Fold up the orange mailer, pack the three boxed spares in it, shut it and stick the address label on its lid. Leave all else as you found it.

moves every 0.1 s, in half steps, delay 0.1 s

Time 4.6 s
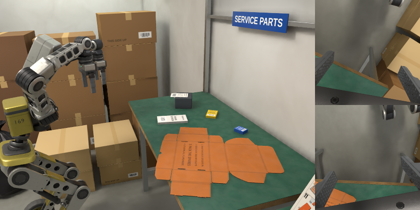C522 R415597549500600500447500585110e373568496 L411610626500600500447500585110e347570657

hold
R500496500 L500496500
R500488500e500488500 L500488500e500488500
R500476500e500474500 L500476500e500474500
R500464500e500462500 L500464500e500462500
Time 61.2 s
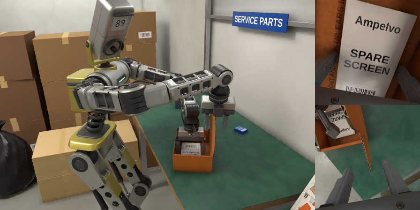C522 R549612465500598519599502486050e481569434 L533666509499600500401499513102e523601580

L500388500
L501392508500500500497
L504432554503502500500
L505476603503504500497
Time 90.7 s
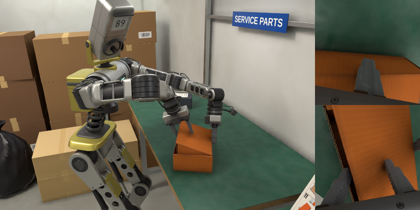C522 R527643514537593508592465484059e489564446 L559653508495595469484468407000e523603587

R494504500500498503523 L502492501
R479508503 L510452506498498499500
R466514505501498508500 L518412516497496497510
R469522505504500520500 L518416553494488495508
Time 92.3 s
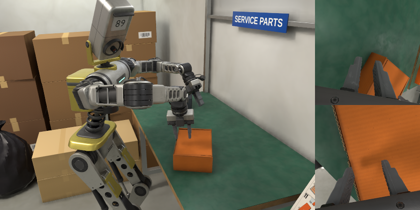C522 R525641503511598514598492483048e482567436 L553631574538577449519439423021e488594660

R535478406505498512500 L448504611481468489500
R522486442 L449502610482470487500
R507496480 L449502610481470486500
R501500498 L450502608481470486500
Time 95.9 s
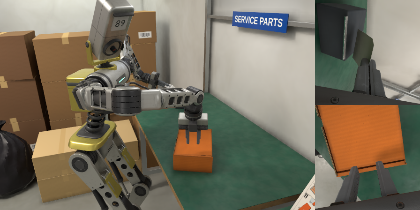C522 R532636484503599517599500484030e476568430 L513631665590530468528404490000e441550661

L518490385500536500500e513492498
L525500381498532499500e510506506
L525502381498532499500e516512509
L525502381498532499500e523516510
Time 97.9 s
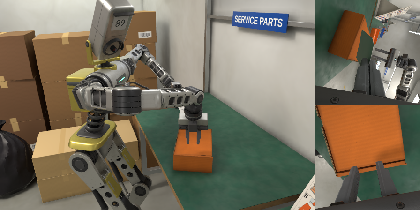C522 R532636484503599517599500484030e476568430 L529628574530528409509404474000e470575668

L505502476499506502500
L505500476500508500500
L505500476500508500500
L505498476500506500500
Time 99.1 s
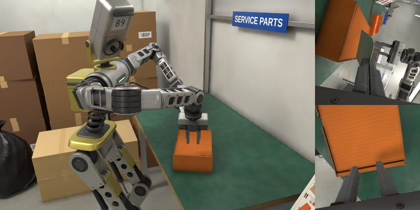C522 R532636484503599517599500484030e476568430 L533628556514527405505404473000e493571657

L521502385500530500500e607464365
L521500388500530500500e589460347
L516498418498522499500e556470379
L507498461498510499500
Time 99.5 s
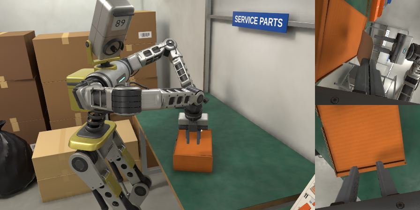C522 R532636484503599517599500484030e476568430 L538629532492527404499404473000e516563629

L500498494500502500500
hold
hold
hold
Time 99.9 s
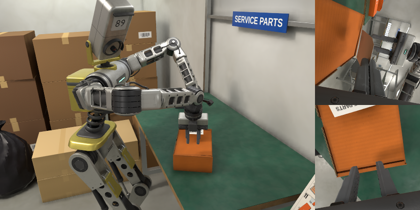C522 R532636484503599517599500484030e476568430 L538628527488526404497403474000e519561621

hold
hold
R500498500e499506502 Le495504503
Re497510500 Le493506505
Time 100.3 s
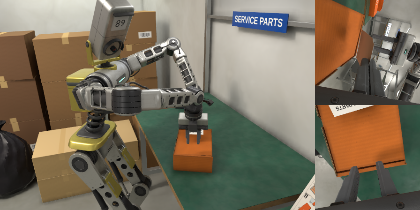C522 R532636484503599517599500484030e476568430 L538628527488526404497404474000e519561621

Re497516500 L500498500e490506505
Re496516502 Le489506504
Re496520502 Le488510505
Re496522502 Le486510504
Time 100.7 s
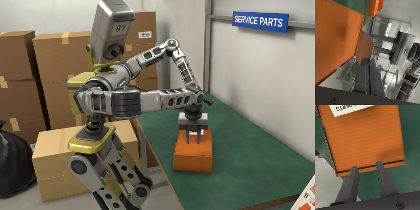C522 R532636484503599517599500484030e475571430 L538628527488526404497404474000e517562622

Re496524502 Le486512504
Re496526502 Le485512502
Re496526502 Le483512504
Re497526503 Le485514502
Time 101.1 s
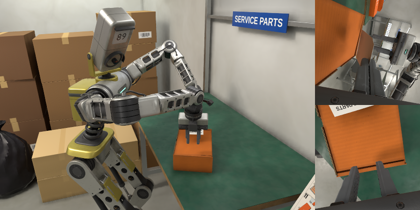C522 R532636484503599517599500484030e474576430 L538628527488526404497404474000e514565623

Re497524503 L500500500e485514502
Re496522505 Le483514501
Re498526506 Le483516501
Re499524504 L500500500e483516501
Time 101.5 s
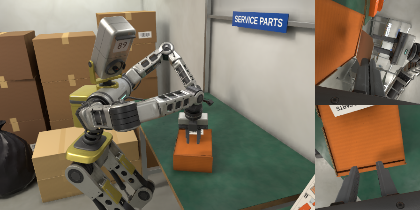C522 R532636484503598517599500484030e473581431 L538628527488526404497404474000e510568623

R500502500e499520504 Le487514502
Re499516504 Le490512502
hold
Re500508503 L500502500e496508502
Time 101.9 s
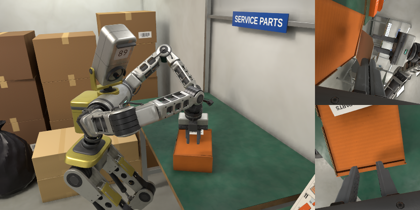C522 R532636484503599517599500484030e473586431 L538628527488526404497404474000e507571624

hold
hold
hold
hold
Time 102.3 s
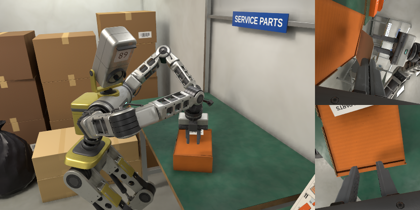C522 R532636484503599517599500484030e473587432 L538628527488526404497404474000e507571624

R502508513500502500500 L500516482500502500500e518520495
R506512524 L499528462498506499500e533542489
R508516531 L501536453498508499500e540554487
R506514529 L500536457500508500500e536556489
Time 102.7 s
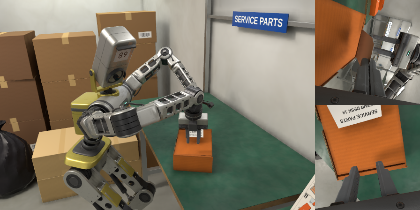C522 R532637487503599517599500483030e474587433 L538631523486526404496403474000e510576623

R506514529500502500500 L500538479506504500500e524540494
R506514529 L501540498510500498500e510520501
R506512529500502500500 L502540510514500496500e504506498
R506516529 L502540510518500497500e504506498
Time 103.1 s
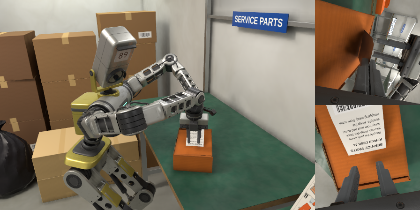C522 R534640493503599517598500482030e478587436 L539639518483529406494404471000e516584621

R506528524 L502526504
R504538517
R501536508
R499528504 L500498500500500500513
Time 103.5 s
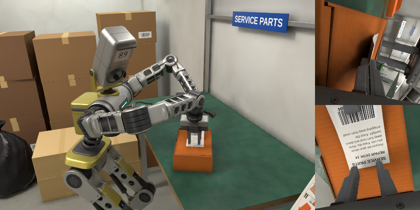C522 R535646498503599517598500482030e481588439 L539645519483537409493407464000e516585621

R500518500 L499496502
L500492506
L504492525
L509494548502500501497e480480520
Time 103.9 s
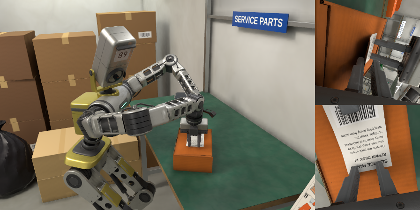C522 R535648498504598517598499482029e482589439 L539644519484537409493407464013e516584621

L511496563503500500500e476478524
L512498569504500498490e475482531
L514502578506500500500e473486537
L512510580508502499500e475486529
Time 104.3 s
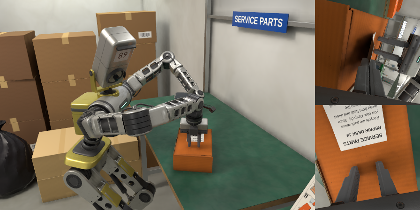C522 R535648498504599517598499482029e482590439 L541643532484539409493408462000e511581627

L509528553e491500513
L504546517503500500500
L499548492
R500510503 L497542482
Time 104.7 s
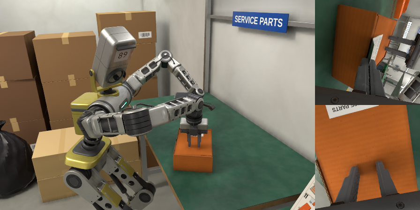C522 R535648498504599516598499482030e482590439 L542647543484541410492409460000e509581631

R504510522 L497542482
R510510543
R512512559
R513512562
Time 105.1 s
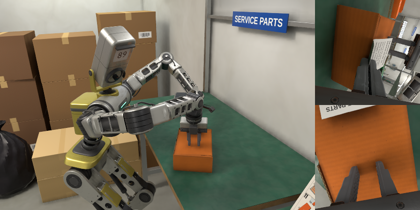C522 R535648502504599515598499481030e484589441 L542648542484538409492407463002e510583631

R513512562
R513512562
R513512564e527500545
R511504557506498502503e523498541 L496534489513500501510
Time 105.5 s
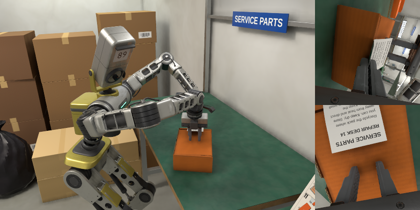C522 R538648513504599515598499481030e489589450 L542648542484537409492407464002e510584631

R503468524506498502503e501486514 L499524504
R494430479504498501506e478472483 L503494524507500498511
R477426435 L503480545
R467452407500500500509 L504468546504500498512
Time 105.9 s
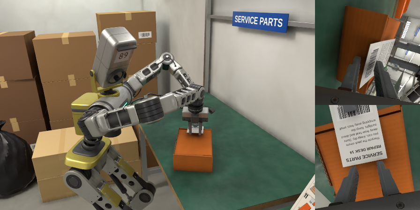C522 R538642517503599517598500481037e490585453 L542650545483541410493409460025e509583632

R463470393 L504470546
R460472393502500501507 L504470546500500500512
R459472395 L503472548500500500500e476476509
R462472395499498502507 L504472546500500500512e479470500
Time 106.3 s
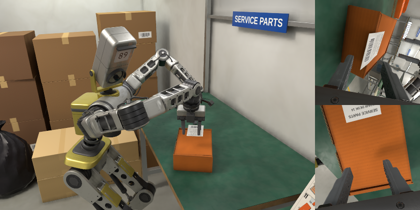C522 R531633496504598517598500481053e477584437 L543644555484542411492409459049e503578636

R462474395 L504472546
R464476402 L504474544
R477484438 L502484528
R491494476
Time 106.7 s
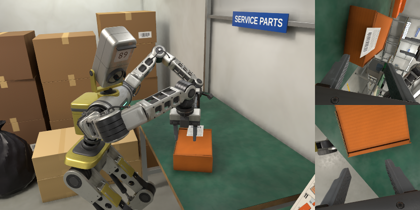C522 R522627474503598517598500482060e462587425 L544638565484542411492409459061e498573638

L502502501
hold
R505504507500502500485 L501506493499500502475
R523520531e525492517 L504532459483502504500
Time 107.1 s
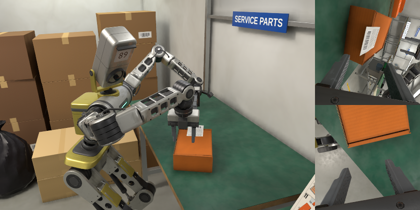C522 R521626471503599517598500482060e460588424 L544637566484542411492409459061e498573638

R541538560500500500478e549490532 L506558426471504506487
R553548576 L503558420476502506500
R549544572 L494538431487500502494
R528528543 L490520441
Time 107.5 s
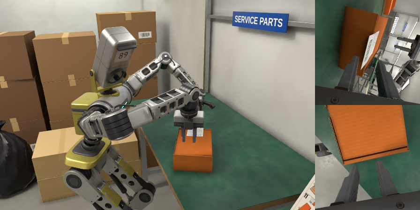C522 R529633482503599517598500482030e469587430 L545646554481528406495404472030e508584635

R511510515 L491512452498500499488
L494502471500500500500
L497496492500500500488
L502494501
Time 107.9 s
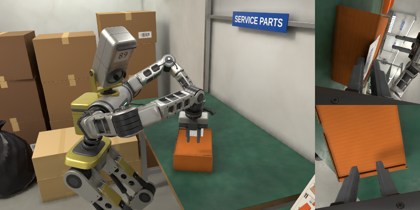C522 R532636487503599517598500482030e474587433 L543649544481526405495403474012e512586630

L500500503
hold
L500496500
L499480492506500500500
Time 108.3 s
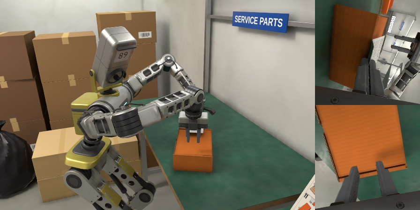C522 R532636487503598517598500482030e474587433 L543648544481526405495403474000e512585630

L496464480510500498500e488466492
L492458469511500496500
L494466468510500498500
L497480479
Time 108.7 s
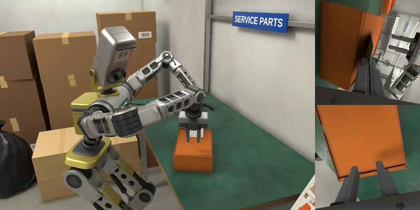C522 R532636487503598517598500482030e474587433 L542641540481531407494405469000e510579629

L498492493503500500500
hold
hold
R502500501 L497472479490498502500
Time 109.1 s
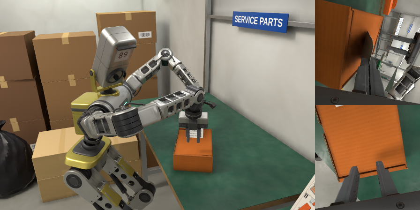C522 R532636487503598517598500482030e474587433 L542639538481535408493406466000e509576627

R502500504 L494448458483496504500
R502500504500498500500 L489458437486496504500
R502500504 L487486427e520510475
L487510427e527526476
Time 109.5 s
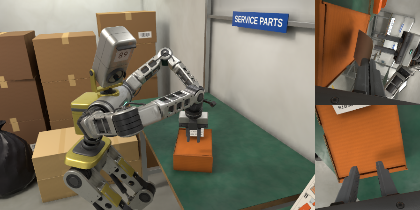C522 R533636488503599517598500482030e475587433 L540631530483527405496404474000e509576625

R502500507 L490524441e530542484
R506508524 L493538465503500497500e525540493
R508516542 L498548490507500498500e516530500
R508522552 L502550504514500496500e508518499
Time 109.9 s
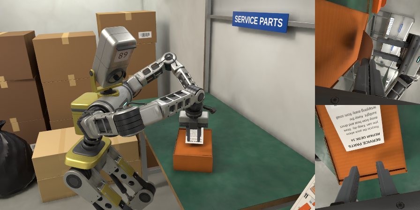C522 R533637490503598517598500482030e476587435 L538636517483527405495404473000e515583621

R509522550 L503546508518498497500e504508498
R507528543 L500526506513498498500e501502498
R507534535 L500510503506500500500e501502498
R504532522
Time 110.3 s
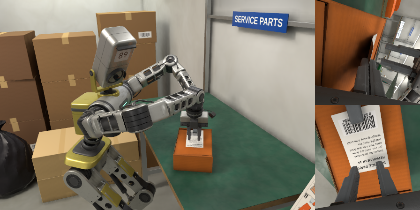C522 R535642500503599517598500482030e482587440 L538645518484536408494407464000e516585621

R502528510
R499524502
R498522499
R500514500
